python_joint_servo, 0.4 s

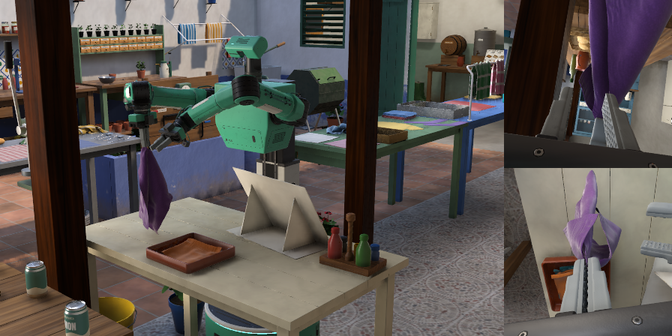R joints 100 16 -86 72 -81 96 143, 675 -35 379, -1 6 -100, -100 -8 0, 2. L joints 110 9 -111 115 39 -83 113, 599 -59 347, 88 -7 -47, 9 100 1, 32. Torso joints 703. Base. Camera 2298 1907 887, -74 -63 -24, -65 76 -1
right.servo_j([1.738, 0.284, -1.500, 1.263, -1.416, 1.679, 2.489])
right.gripper.move(0.002)
left.servo_j([1.927, 0.160, -1.943, 2.001, 0.689, -1.440, 1.970])
left.gripper.move(0.032)
torso.move(0.703)
base.move(0.000, 0.000, 0.000)

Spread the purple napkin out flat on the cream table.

right.gripper.move(0.000)
